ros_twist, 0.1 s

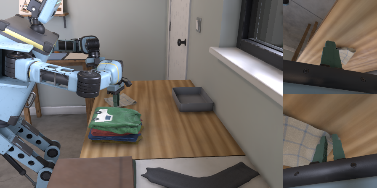R 502 -119 22, -1 0 -100, -53 -85 1, 13. L 418 115 100, 9 -39 -92, 97 25 -1, 0. Base. Camera 392 -1480 602, 17 92 -36, 98 -18 0

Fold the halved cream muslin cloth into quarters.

right_twist: {linear: {x: -0.002, y: -0.009, z: -0.016}, angular: {x: 0.00, y: 0.00, z: 0.00}}
right_gripper: {position: 0.013}
left_twist: {linear: {x: 0.000, y: 0.000, z: 0.000}, angular: {x: 0.00, y: 0.00, z: 0.00}}
left_gripper: {position: 0.000}
cmd_vel: {linear: {x: 0.000, y: 0.000}, angular: {z: 0.00}}
